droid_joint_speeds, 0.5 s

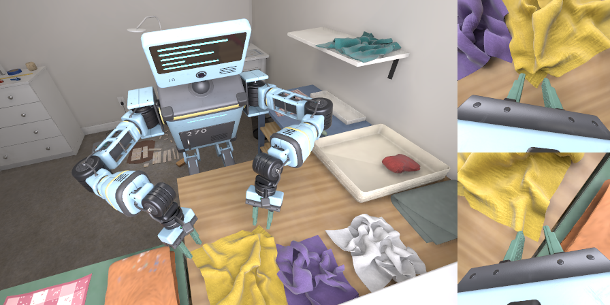R joints 117 37 -80 89 81 -76 6, 628 -153 816, 24 25 -94, 73 -69 0, 40. L joints 130 28 -99 92 85 -67 30, 610 82 815, 27 -18 -95, -59 -81 -1, 35. Torso joints 284. Base. Camera 1030 -83 1488, -77 14 -63, 25 96 -8

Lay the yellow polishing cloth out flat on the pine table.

[-0.06, -0.04, 0.00, -0.09, 0.07, 0.05, -0.37, 0.67, 0.00, -0.15, -0.09, -0.05, -0.15, -0.06, 0.72, 0.68, -0.002, 0.000, 0.000, 0.000]
